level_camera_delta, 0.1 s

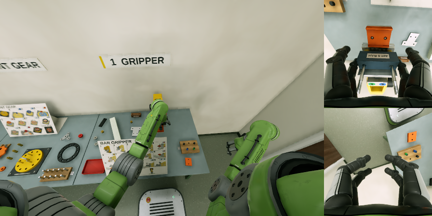R 430 661 229, 0 100 0, -96 0 27, 32, tips 18 -24 147, 18 24 147, -18 24 147, -18 -24 146. L -19 682 450, -2 96 27, -100 1 -8, 126, tips 18 72 147, 18 -72 147, -18 -56 153, -18 56 153. Base. Camera 1681, 0 76 66, 100 0 0

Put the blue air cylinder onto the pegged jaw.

R500500500500500500501t500500500i500500500m500500500r500500500 L500502500500500500500t500500500i500500500m500501499r500499500 B500500500
